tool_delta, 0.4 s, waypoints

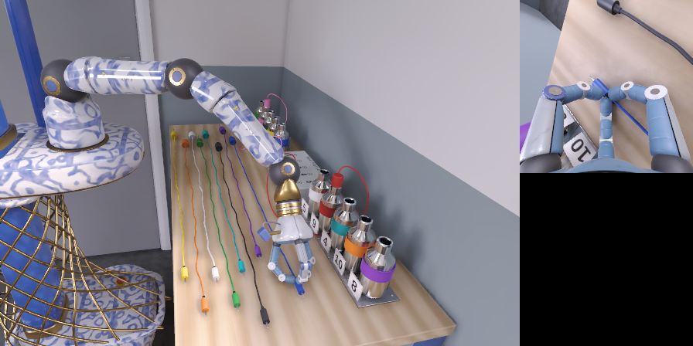R 117 552 529, 15 78 -61, -20 63 76, 8, tips 0 -14 132, 11 5 132, -9 4 133. Base. Camera 559, 3 47 88, 100 -6 0

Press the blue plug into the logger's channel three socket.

R500498497500500500492t500503498i495498497m504498496 B500500500
